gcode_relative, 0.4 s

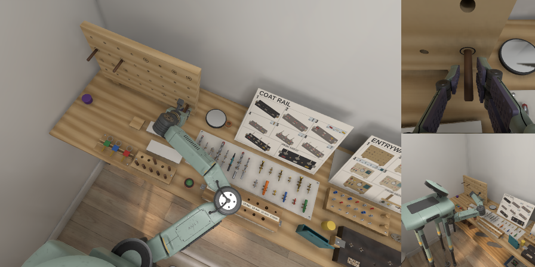R 847 134 105, 71 0 -71, 0 -100 0, 26. Base. Camera 358 -109 1100, 39 12 -92, 43 -90 7

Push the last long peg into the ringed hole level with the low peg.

G91 G1 X-42.6 Y-0.4 Z39.7 A0.1 B1.2 C-0.5 S26.0
